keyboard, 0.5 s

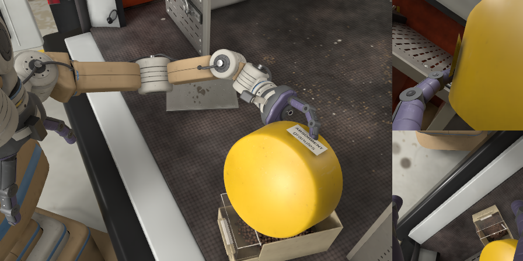R -232 464 301, 0 100 0, 33 0 94, 126, tips 0 -74 146, 0 74 147. L 204 524 415, 34 -25 -91, -44 81 -39, 0, tips 0 7 144, 0 -5 146. Camera 888, 0 77 64, 100 1 0

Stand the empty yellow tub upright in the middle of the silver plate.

L> a14 r2 w24 i3 l3
